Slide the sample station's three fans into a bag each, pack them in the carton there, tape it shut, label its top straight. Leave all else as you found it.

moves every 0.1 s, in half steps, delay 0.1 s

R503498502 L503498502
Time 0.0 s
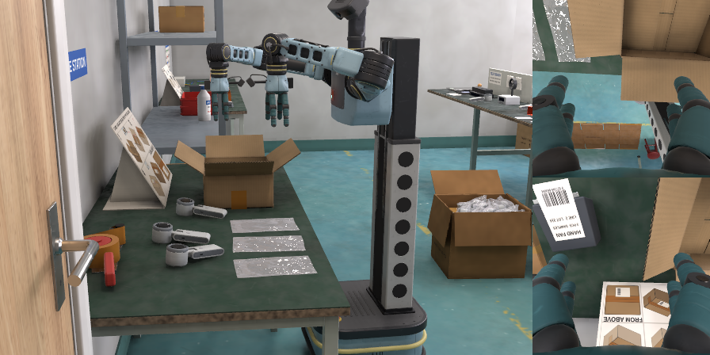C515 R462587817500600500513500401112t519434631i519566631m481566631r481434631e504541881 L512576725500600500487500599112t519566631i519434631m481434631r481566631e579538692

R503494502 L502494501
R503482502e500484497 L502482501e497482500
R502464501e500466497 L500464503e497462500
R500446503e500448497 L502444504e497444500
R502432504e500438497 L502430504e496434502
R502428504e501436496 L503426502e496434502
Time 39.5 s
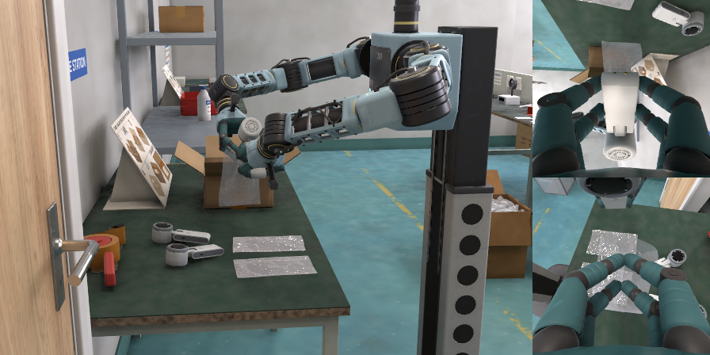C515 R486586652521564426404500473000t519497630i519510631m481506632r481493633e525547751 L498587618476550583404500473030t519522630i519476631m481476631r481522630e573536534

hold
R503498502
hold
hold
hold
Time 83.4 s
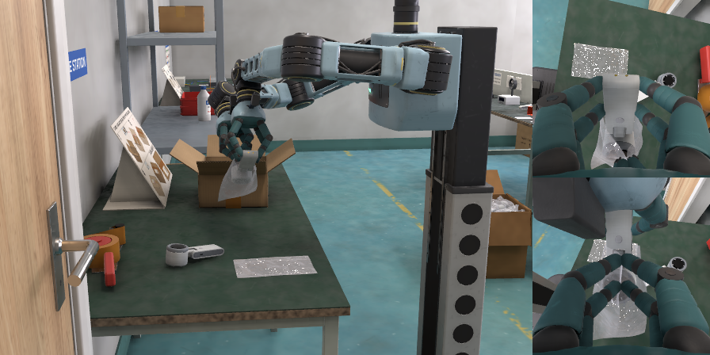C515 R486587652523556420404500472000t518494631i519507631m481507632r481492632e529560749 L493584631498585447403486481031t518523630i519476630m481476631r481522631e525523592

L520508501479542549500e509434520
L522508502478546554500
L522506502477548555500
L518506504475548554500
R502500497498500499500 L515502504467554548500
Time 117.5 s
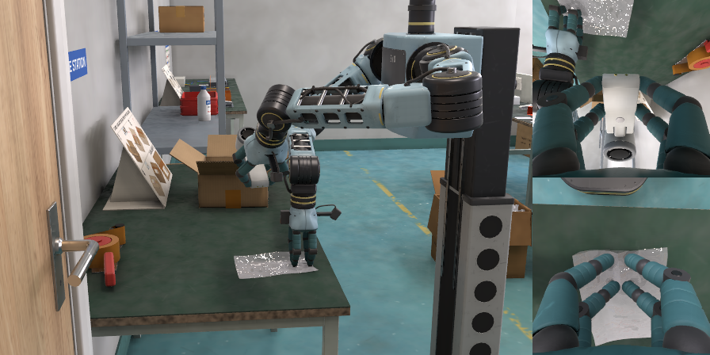C515 R524643608498600500512500401009t519485630i519510631m481508631r481492631e531570683 L499582575481572567404500472031t519523630i519476630m481476631r481522631e580535509

Ri500498501m500495500r500505500
Ri500502501m500494500r500506500
Rm500494499
Rt500505498i500491496m500490495r500510495
Rt500517492i500472484m500472482r500528482
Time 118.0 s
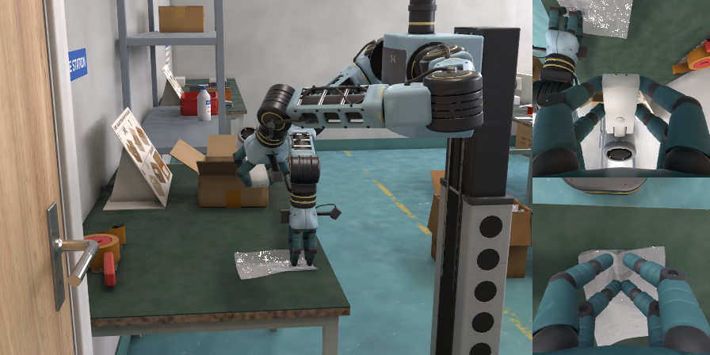C515 R524643608498600500512500401002t519487630i519505630m481506632r481494632e531570683 L499582575481572567404500472031t519523630i519476630m481476631r481522631e580535509

R500506503t500503501i500495500m500494499r500506499
Rt500498502i500501501m500495498r500505498
Rt500511495i500483490m500476486r500524486
Rt500524486i500466474m500461469r500539469
R503506502t500529481i500461464m500455458r500545458
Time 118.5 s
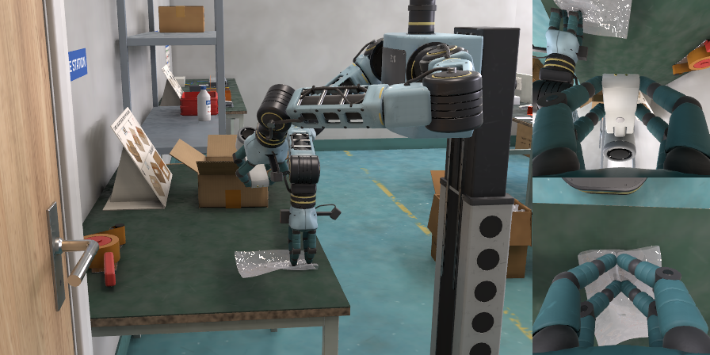C515 R524643608498600500512500401000t519488630i519502629m481505632r481495632e531570683 L499582575481572567404500472031t519523630i519476630m481476631r481522631e580535509

R503506502i500462465m500456459r500544459
Rt500528482
hold
R502506504
hold
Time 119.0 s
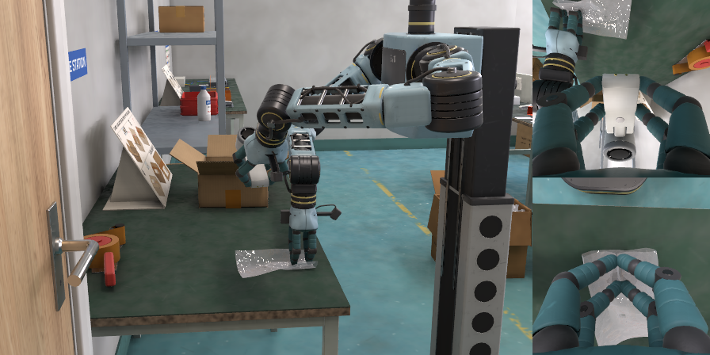C515 R524643608498600499512500401000t518490629i519503630m481504632r481495632e531570683 L499582575481572567404500472031t519523630i519476630m481476631r481522631e580535509

hold
R502492504t501524486i500464468m500458463r500542463 Li501546469m501547468r501455472
R501478506t501519490i500469476m500463471r500537472
R500466503t500516492i500473480m500466476r500533476
R500456503t500514494i500475483m500469479r500531480
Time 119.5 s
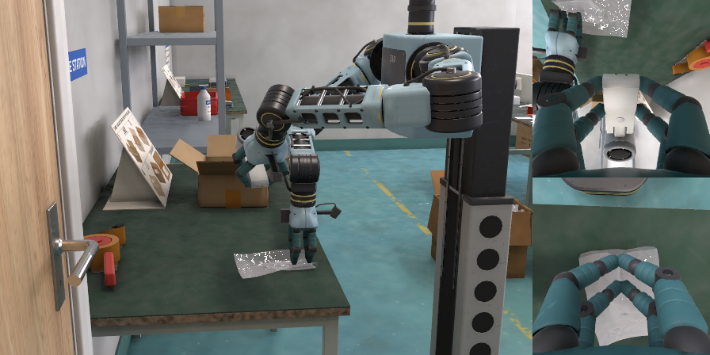C515 R524641608498600500512500401000t519491628i519503630m481504632r481495632e530570683 L499582575481572567404500472031t519523630i519476630m481476631r481522631e580535509

R502442501t500512495i500477485m500471482r500528482
R502430501500502500500t500511496i500479487m500473484r500527484
R496420505498504499500t500510496i500480488m500474485r500526485
R488414508497508495500t500509496i500480488m500475485r500525485
R475412516494518488500i500481489m500476486r500524486
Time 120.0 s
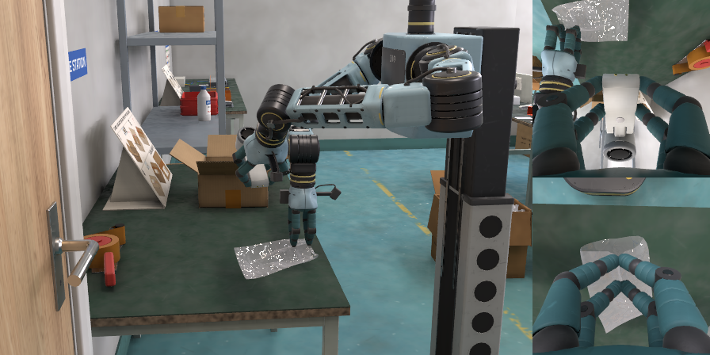C515 R523625609499600498509498400000t519491629i519504630m481505632r481495632e527566686 L499582575481572567404500472031t519523630i519476630m481476631r481522631e580535509

R463410521489528481500t500509497
R454410530486536476500i500482489
R448410533484540475500t500508497r500523487
R446410533484542475500m500477487
R446412533484542475500i500482490e488476544
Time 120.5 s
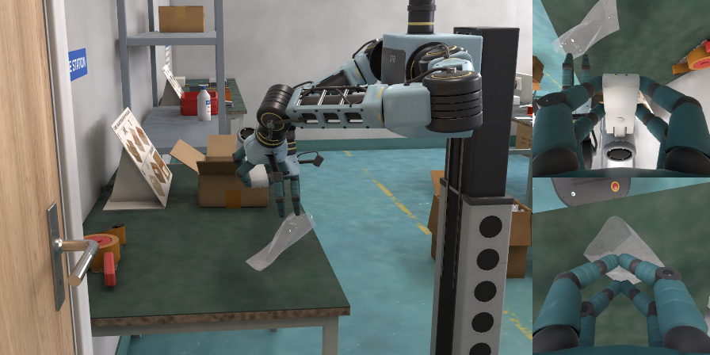C515 R514608614513598487484489402000t519491629i519504631m481505632r481495632e525562694 L499582575481572567404500472031t519523630i519476630m481476631r481522631e580535509

R444420535484542475500
R446428533483542474500
R452444531483544474500
R462460526483544474500
R470472522483544474500
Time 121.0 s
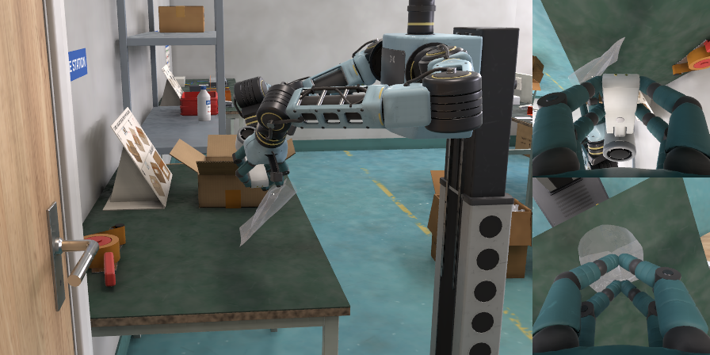C515 R505596619524593471454484413000t519491629i519504631m481505632r481495632e524560702 L499582575481572567404500472031t519523630i519476630m481476631r481522631e580535509

R472476519483542474500
R474480520483542474500
R473482522483542474500
R474482520483544474500
R473482522483544474500
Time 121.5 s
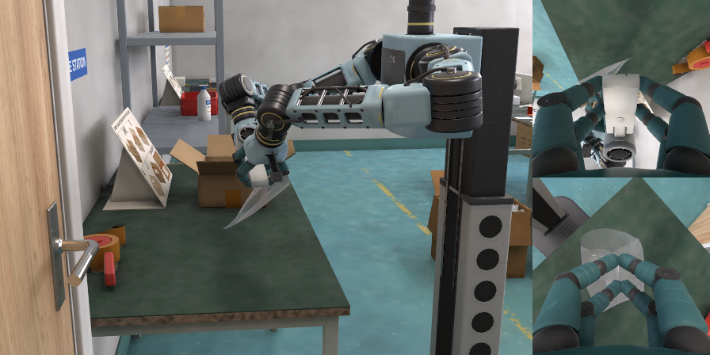C515 R500592622529584454431485430000t519491629i519504631m481505632r481495632e527562708 L499582575481572567404500472031t519523630i519476630m481476631r481522631e580535509

R473484522483544474500 Li501546469m501547468r501455471
R473484522481544475500
R474484520481542475500
R471484520481542475500 Li501546469m501547468r501455471
R471484520483542474500 Li501546469m501547468r501455471
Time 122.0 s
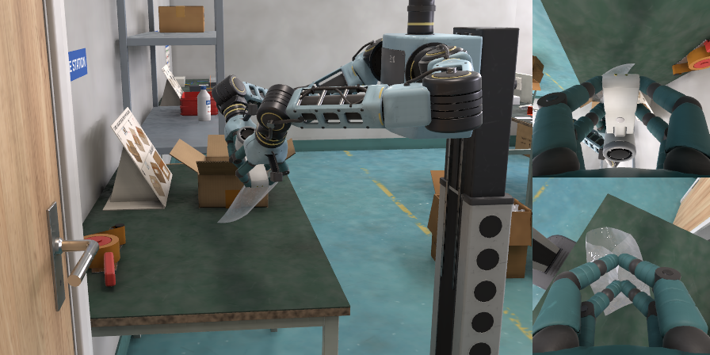C515 R494589625526573436411492455000t519490629i519504631m481505632r481495632e531566715 L499582575481572567404500472031t519523630i519476630m481476631r481522631e580535509

R474484520483542474500 Li501546469m501547468r501455471
R483488515486530482500 Li501546469m501547468r501455471
R493494509493518489500 Li501546469m501547468r501455471
Li501546469m501547468r501455471
Li501546469m501547468r501455471
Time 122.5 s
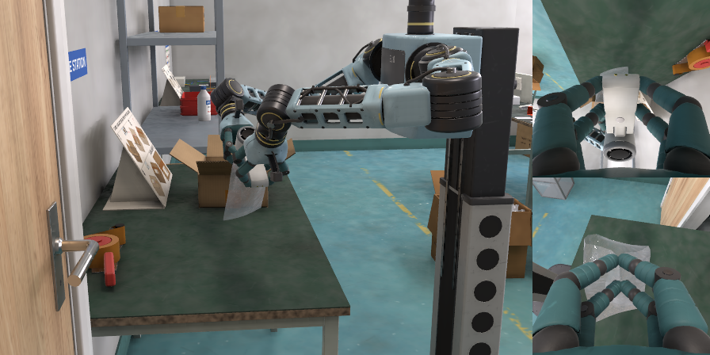C515 R490587627521564426404501473000t519490629i519504631m481505632r481495632e534568718 L499582575481572567404500472031t519523630i519476630m481476631r481522631e580535509

Li501546469m501547468r501455471
Li501546469m501547468r501455471
L503500505502500501500i501546469m501547468r501455471
L505506522510500503500i501546469m501547468r501455471
L509514543519500505500i501546469m501547468r501455471
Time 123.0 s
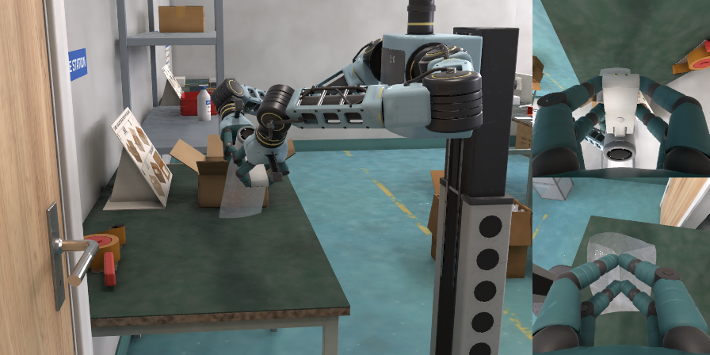C515 R490587627521564426404501473000t519490629i519504631m481505632r481495632e534568718 L499582577480570569404500472031t519523630i519476630m481476631r481522631e580536509

L511520560527500508500i501546469m501547468r501455471
L513524567529500508500i501546469m501547468r501455471
L514526570531500509500i501546469m501547468r501455471
L515524568531500509500t499471487i501546469m501547468r501455471
L512518550i501546469m501547468r501455471
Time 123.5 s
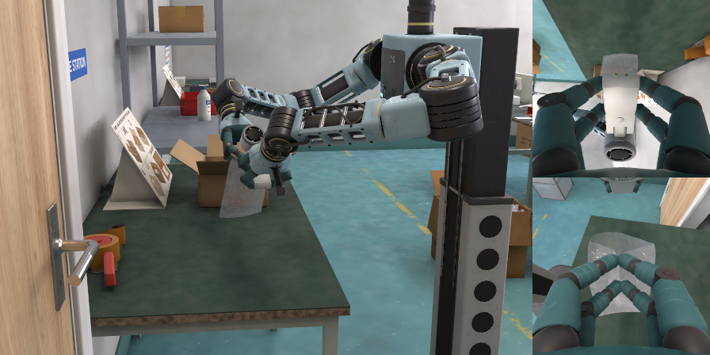C515 R490587627521564426404501473000t519490629i519504631m481505632r481495632e534568718 L501587588478556580404501472031t518523630i519476630m481476631r481522631e580539510

R502498501 L508508529515498504500i501546469m501547468r501455471
L504502514i501545469m501547468r501455471
Li501545469m501547468r501455471
Li501545469m501547468r501455471
Li501545469m501547468r501455471
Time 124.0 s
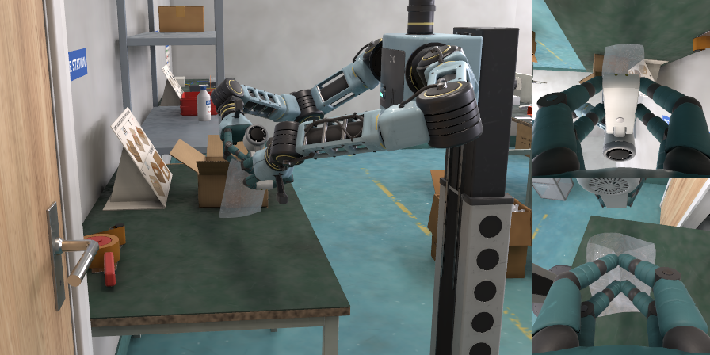C515 R490587627521564426404501473000t519490629i519504631m481505632r481495632e534568718 L502588592476550583404501472030t518523630i519476630m481476631r481522631e579541510

L500500503i501545469m501547468r501455471
L497514513506502499500i501545469m501547468r501455471
L494528523513504500500i501545469m501547468r501455471
L491540531520506501500i501545469m501547468r501455471
L491542531521506499500i501545469m501547468r501455471e481568524
L495542526517504498500i501545469m501547468r501455471e489570524
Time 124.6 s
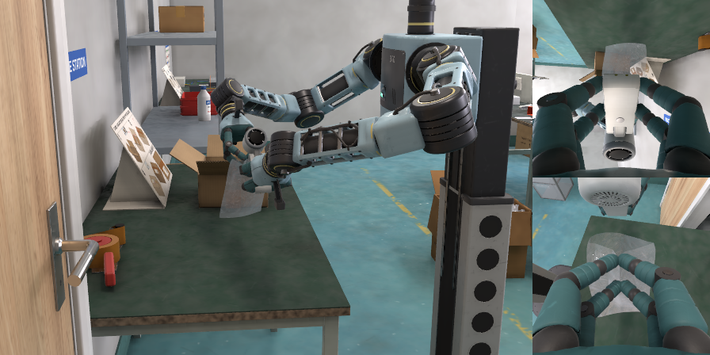C515 R490587627521564426404501473000t519490629i519504631m481505632r481495632e534568718 L500592596478545587403503474030t518523630i519476630m481476631r481522631e576547512

L497540520i501545469m501547468r501455471e493562522
L499538514i501545469m501547468r501455471e495548519
L500536510501500498500i501545469m501547468r501455471e496542518
L501538506i501545469m501547468r501455471e501542518
L502538501i501545469m501547468r501455471e505544519
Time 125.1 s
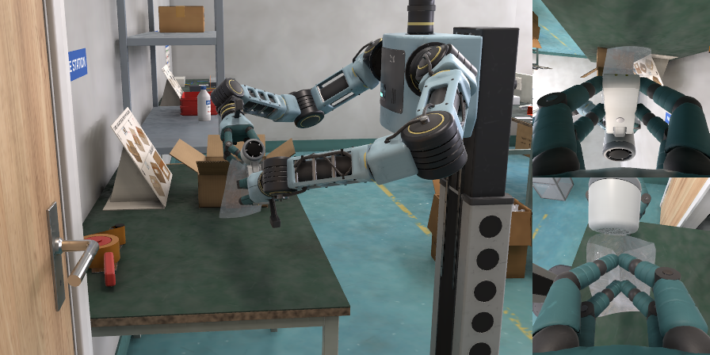C515 R490586627521564426404501473000t519490629i519504631m481505632r481495632e534568718 L499600599480540590403506476030t518523630i519476630m481476631r481522631e575557516

L503534500500500500500e508542519
L504530495e512540517
L505526494e513536516
L505522494e512532514
L504514495
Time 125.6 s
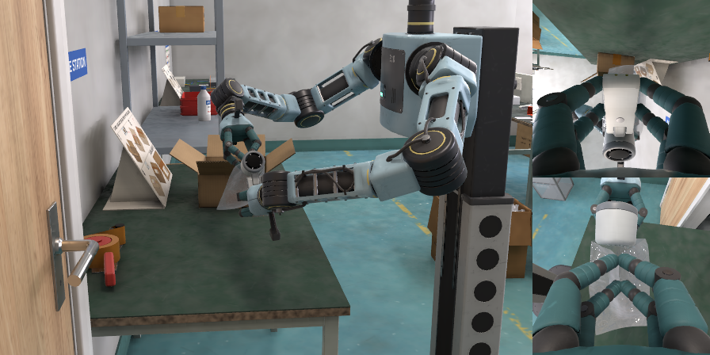C515 R490587627521564426404501473000t519490629i519504631m481505632r481495632e534568718 L500607598481540590403506476030t518523630i519476630m481476631r481522631e578564519

hold
hold
hold
hold
L502496494490500500500
L503492490478500498500
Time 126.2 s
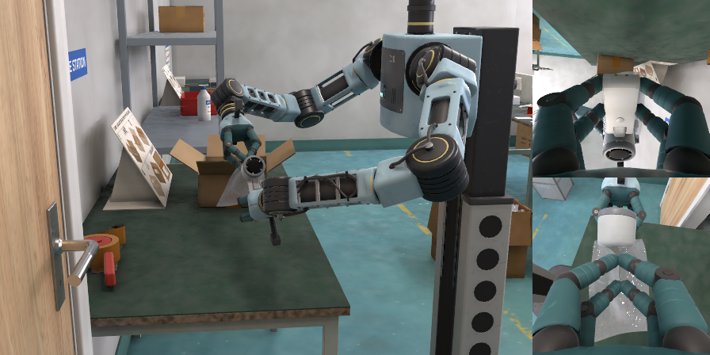C515 R490587627521564426404501473000t519490629i519504631m481505632r481495632e534568718 L500608598481540590403506476030t518523630i519476630m481476631r481522631e578565519

L501486486470500496500
L502482484464498494500
L503478487461500492500
L506474487455500490500
L504468488450500489500
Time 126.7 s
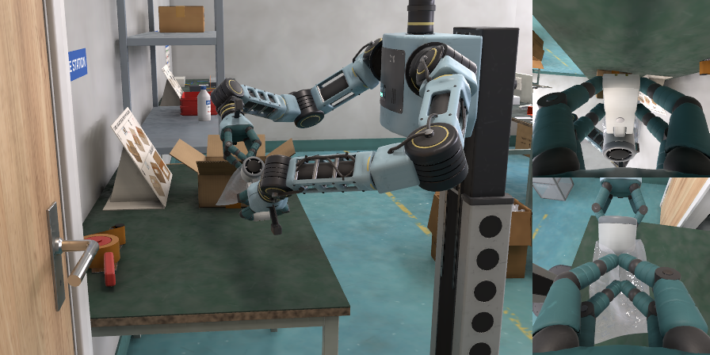C515 R490587627521564426404501473000t519490629i519504631m481505632r481495632e534568718 L500606595482559579403504475030t518523630i519477630m481476631r481522631e576558516

L503464487447500489500
L503462490446500488500
L501462493446500488500
L501460496446500488500
L501460498446500488500
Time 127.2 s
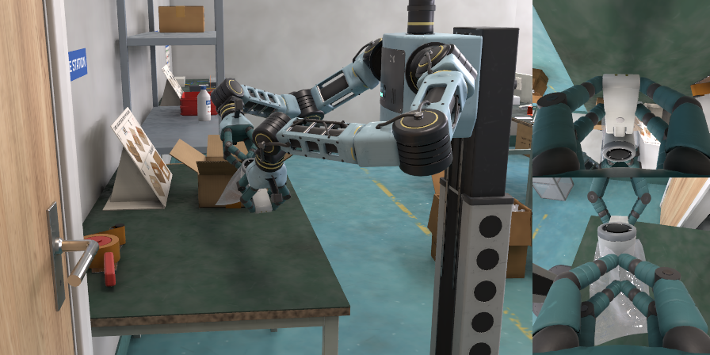C515 R490587627521564426404501473000t519490629i519504631m481505632r481495632e534568718 L500600592488584553404503474030t518523630i519477630m481476631r481522631e567553517

L499458502446500488500
L499458504446500488500
L499456507444500487500
L500458510449500487500
L501468508462500490500
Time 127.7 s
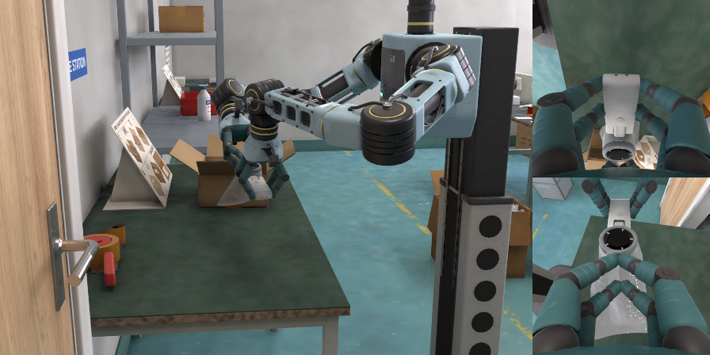C515 R490587627521564427404501473000t519490629i519504631m481505632r481495632e534568718 L500593591496598519404501472030t518523630i519477630m481476631r481522631e552549526

hold
hold
hold
hold
hold
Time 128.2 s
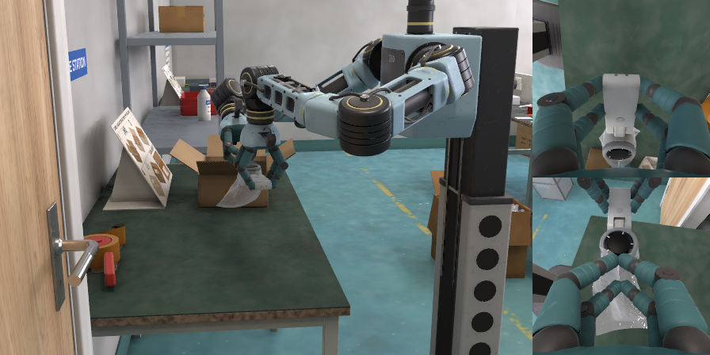C515 R490586627521564426404501473000t519490629i519504631m481505632r481495632e534568718 L500590591499600506404501472030t518523630i519477630m481476631r481522631e548548529

R502498501502500501500 L501490506488500496500
R502498501503500502500 L501484511477500494500e463480534
R503498502504500501500 L499478517468500492500e449466549
R503498502504500501500 L498476522465500493500e444456558
R502498501504500501500 L496474525463500491500e442448567
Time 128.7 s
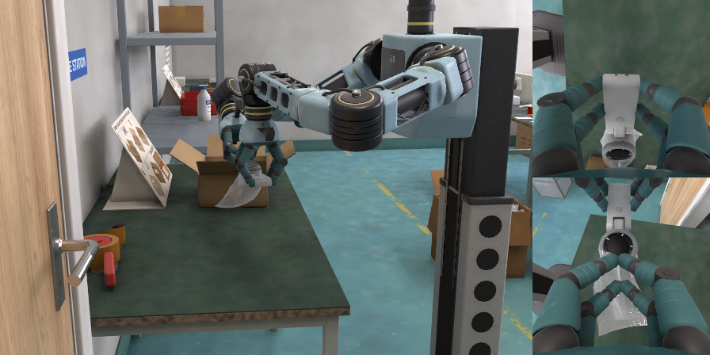C515 R490587627521566428404501473000t519490629i519504631m481505632r481495632e533567718 L500588593502600495404501472030t518523630i519477630m481476631r481522631e542544535

L495474529462500490500e443444575
R502498501 L492476532459500491500e445442586
L491478537459500491500e451444591
R502498501496500499500 L491482537463500491500e458450592
R503500500491500498500 L493484535469500494500e467460584
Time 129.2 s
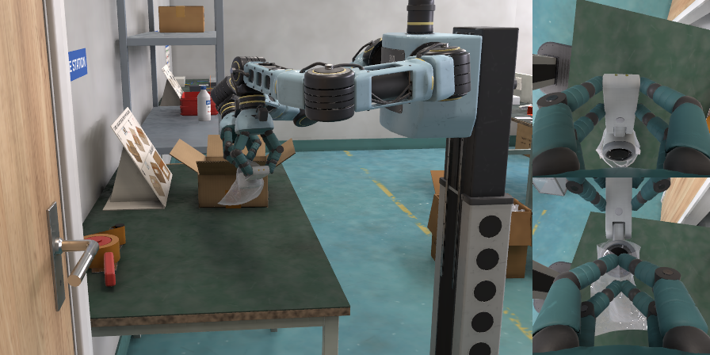C515 R490587627521567429404501473000t519490629i519504631m481505632r481495632e533567718 L498584598509594469404500472030t518523630i519477630m481476631r481522631e532533551

R503500500487500497500 L492490532475500496500e477470574
R503502500487500497500 L495494529477502500500e482476568
R504502498485500496500 L497500526479506507500e489474553
R503502500485500496500 L503504522483512512500t501471488i500545471e493468541
R504502498487500497500 L505506517488512516500e497468526
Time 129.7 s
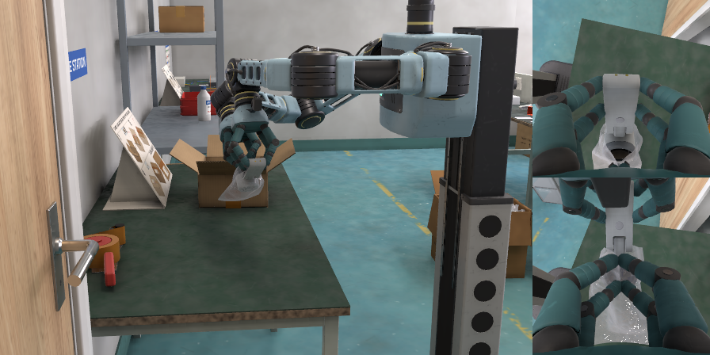C515 R490587627522560423404501473000t519490629i519504631m481505632r481495632e535569718 L497582604510587452404496474030t518523630i519477630m481476631r481522631e528527564

R504502498491500498500 L506508512492512514500e498472522
hold
hold
R501498498498500499500
hold
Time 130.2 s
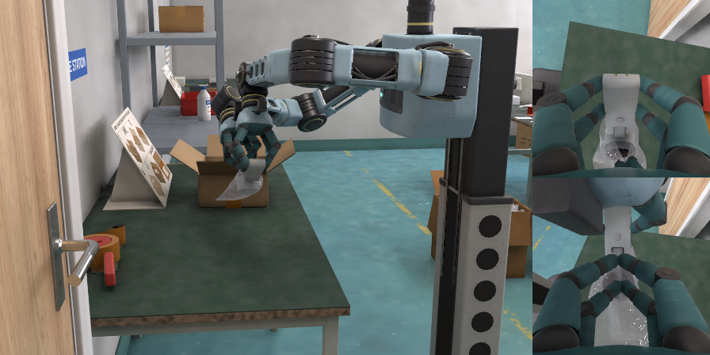C515 R490587627523556420404500473000t519490629i519504631m481505632r481495632e536571718 L497584606501585447403489480031t518523631i519477630m481476631r481523631e528524566

hold
hold
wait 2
R504500498 L502498497
hold
hold
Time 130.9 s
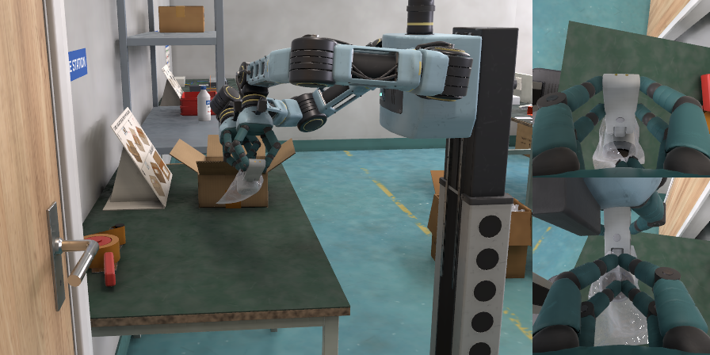C515 R490587627523556420404501473000t519490629i519504631m481505632r481495632e536571718 L497584606501585448403489480031t518523631i519477630m481476631r481523631e528524566

L502498497
hold
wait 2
L506496499492512517500e503474502
L508496499487526533500e507446508
L511496499482536545500e511430509
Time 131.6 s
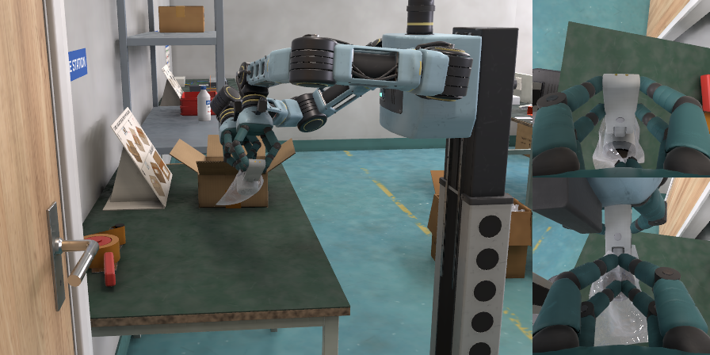C515 R490587627523556420404501473000t519490629i519504631m481505632r481495632e536571718 L497583605492583445403481486031t518523631i519477630m481476631r481523631e528520566

L512496497482540549500e511438511
L514500496479544552500
L514502496478548554500
L515506497475550554500
L516508500476548553500
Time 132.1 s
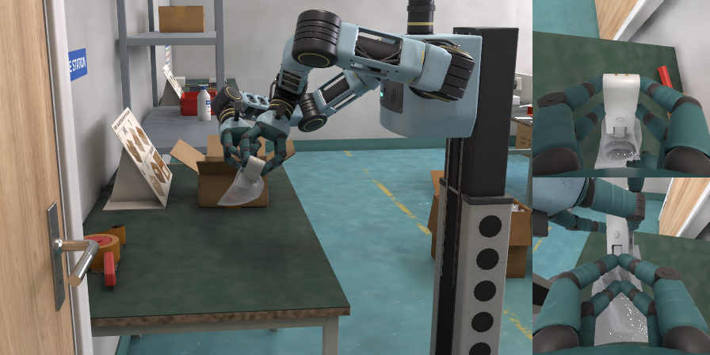C515 R490587627523556420404501473000t519490629i519504631m481505632r481495632e536571718 L498583605452567443414451515031t518523631i519477630m481476631r481523631e530511569

L514506501483534538500
L510502500491520521500
hold
hold
hold
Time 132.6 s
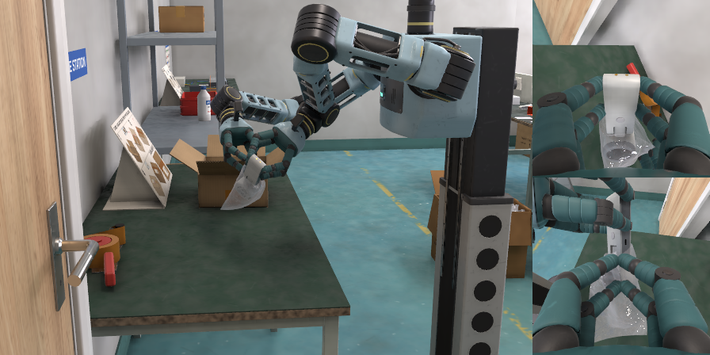C515 R490587627523556420404501473000t519490629i519504631m481505632r481495632e536571718 L499584605430549449430438535031t518523631i519477630m481476631r481523631e530510573

hold
L504498501497502500500
R503498500497500500500 L503496505482514506500
R504500498496500499500 L504494511463530514500
R503500500493502499500 L506492515449542519500
R503500500491502498500 L506492518443546521500
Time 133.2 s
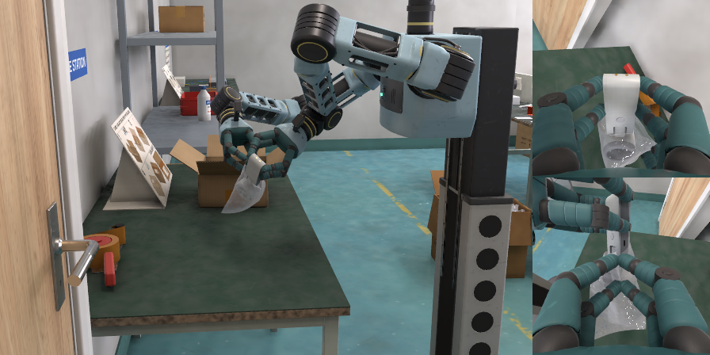C515 R490587627523554419404501473000t519490629i519504631m481505632r481495632e536571718 L499583606421538451439441553031t518523631i519477630m481476631r481523631e530510579

R503500500491500498500 L508492516445546521500
R502500497492500497500 L506492515451540520500
R502500497 L504494508466528514500
hold
hold
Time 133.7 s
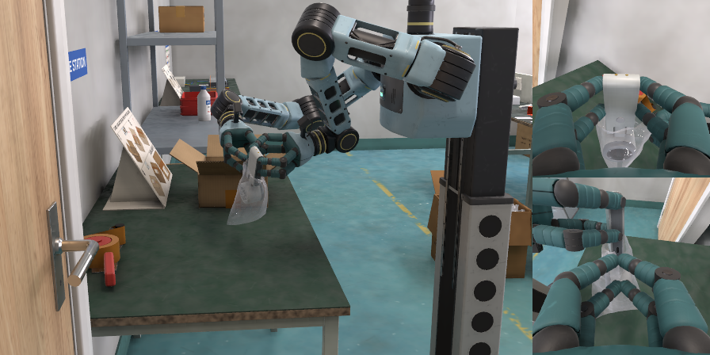C515 R490587627524550417404501473000t519490629i519503631m481505632r481495632e537572718 L499582609408515465462455581031t518523631i519477630m481476631r481523631e532509591

hold
hold
L501498508482510496500
L499498517465518493500e507494521
L499498524449526490500e503502515
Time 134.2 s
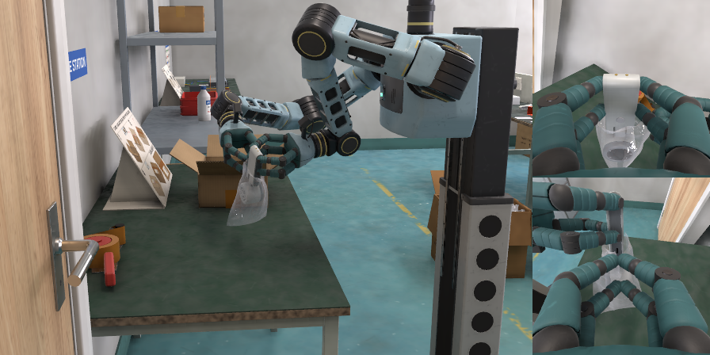C515 R490587627524550417404501473000t519490629i519503631m481505632r481495632e537572718 L499581610407514467464460584031t518523631i519477630m481476631r481523631e533509593

L497498526443528491500e498508503
L497498526446528491500e497510495
L498498522452524493500t500468483i500545472m500546471r500454470e496508492
L499498514468516495500e496504492
L499498507481510498500
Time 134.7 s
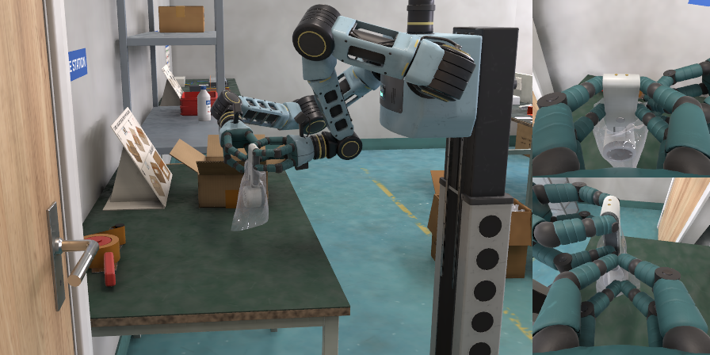C515 R490587627524550417404501473000t519490629i519503631m481505632r481495632e537572718 L498581615403510479478494597030t518523630i519476630m481476631r481522631e532510593

hold
hold
hold
hold
Lt501471487i500542476m500543475r500458475
Lt500485495i500525491m500526490r500475490
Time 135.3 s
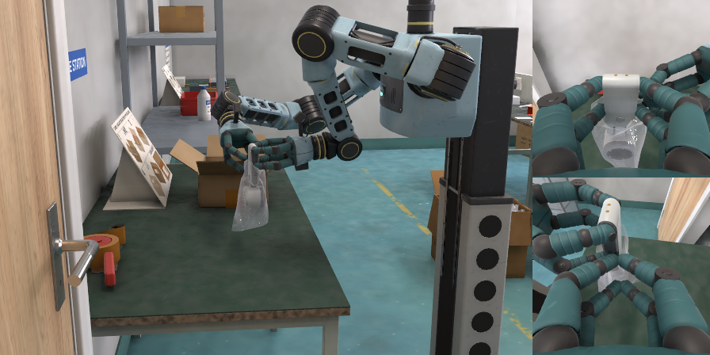C515 R490587627524550417404501473000t519490629i519503631m481505632r481495632e537572718 L498581616402510481481500598030t518523630i519476630m481476631r481522631e532510593

Lt500503500i500501499m500502499r500500499
Lt500509501i500492500m500492500r500509500
Lt500509501i500491500m500492500r500510500
Lt500508501i500491501m500492501r500511501
Lt500503500i500496500m500496500r500511500
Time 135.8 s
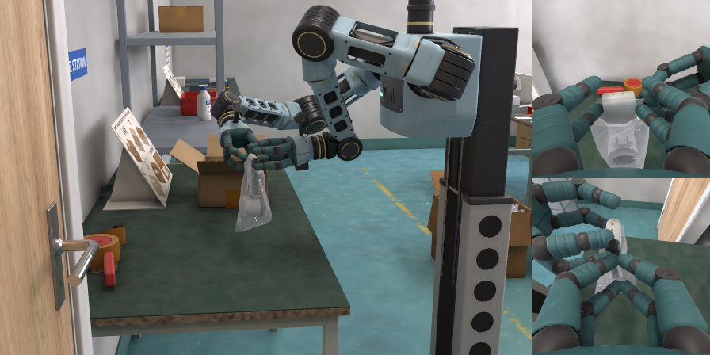C515 R490587627524550417404501473000t519490629i519503631m481505632r481495632e537572718 L498581616402510481481500598050t518533631i519467631m481467631r481527630e532510593

Lt501500500i500499500m500499500r500512501
Lt500499500i500501500m500501500r500512501
Lt500499500r500512501
Lr500513501
Lr500514501
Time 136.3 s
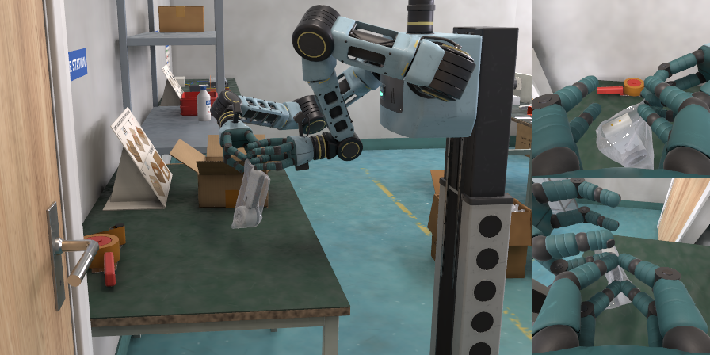C515 R490587627524550417404501473000t519490629i519503631m481505632r481495632e537572718 L498581616402510481481500598049t519532631i519467631m481468631r481528630e532510593

hold
Lr500514501
L502488494r500515501
L503472480
L498456460r500515501
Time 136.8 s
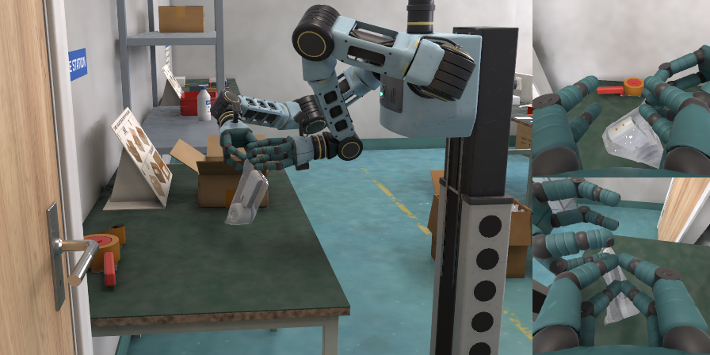C515 R490587627524550416404501473000t519491629i519503631m481505632r481495632e537572718 L498580615402510481481500598049t519532631i519468631m481468631r481532631e532509592

L489448440
L474450420r500511501
L459456404r500499500e520442411
L461466411r500491500e512466392
L473478438r500489500e507486414
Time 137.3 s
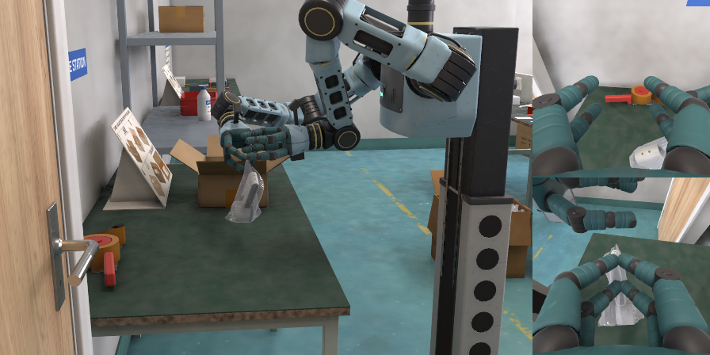C515 R490587627524550417404501473000t519490629i519503631m481505632r481495632e537572718 L492571601402510482482500598049t519532631i519468631m481468631r481540632e535498578

hold
hold
hold
hold
hold
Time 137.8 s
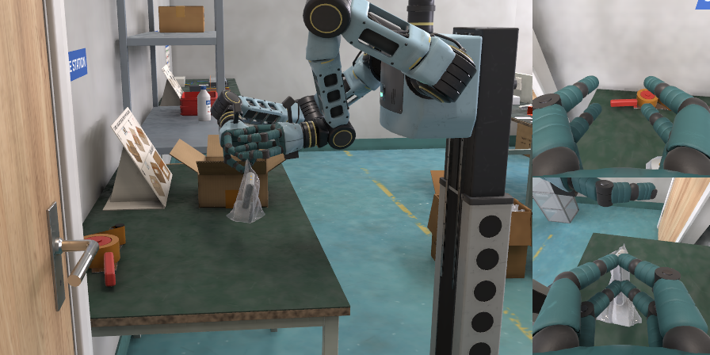C515 R490587627524550417404501473000t519490629i519503631m481505632r481495632e537573718 L491570597402510482481500598049t519532631i519468631m481468631r481533632e536497572

hold
hold
hold
hold
hold
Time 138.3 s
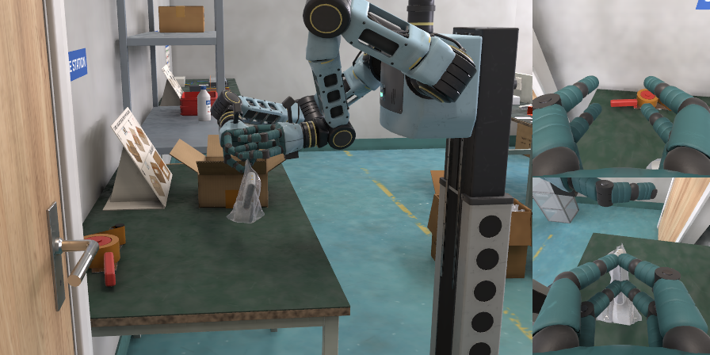C515 R490587627524550417404501473000t519490629i519503631m481505632r481495632e537573718 L491570597402510481481500598049t519532631i519468631m481468631r481533632e536498572

hold
hold
hold
hold
hold
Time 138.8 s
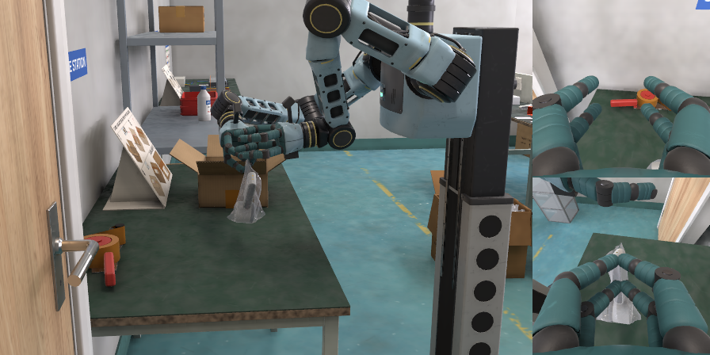C515 R490587627524550417404501473000t519490629i519503631m481505632r481495632e537573718 L491570597402510481481500598049t519532631i519468631m481468631r481533632e536498572

hold
hold
R503480502497496500500 Lt500506500i500494500m500494500r500505499
R502464507496492499500 Lt500518500i500482500m500482500r500517499
R500450513496490499500 Lt500529500i500471500m500471500r500529500
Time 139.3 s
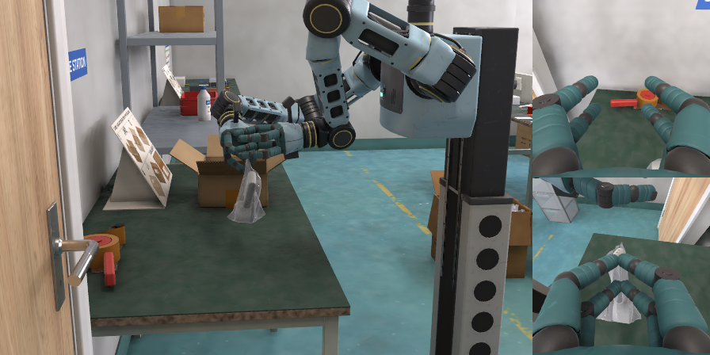C515 R490585627525549417404501472000t519490629i519503631m481505632r481495632e537572718 L491570597402510481481500598061t519539631i519462631m481462631r481538631e536498572

R499446520494490498500 Lt500527500i500472500m500472500r500529500
R499444527494490498500 Lt500517499
R500446533494488498500 Lr500509499
R500448538494488498500
R501450544496488499500e489474514 L503498500
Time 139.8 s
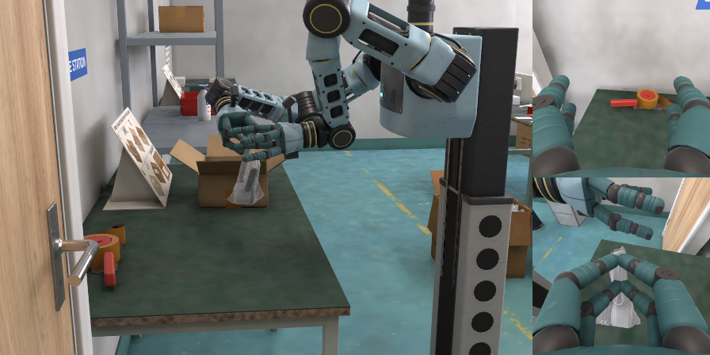C515 R490574633532545417407501464000t519490629i519503631m481505632r481495632e535569719 L491570597402510481481500598112t519566631i519434631m481434631r481566631e536498572

R501450554502494501500
R502450565509500505500 L503500500503498500500
R503448584516504505500 L501506496514484501500
R505448601519504505500 L498512493529470502500
R504448621521504506500 L494518488540460504500
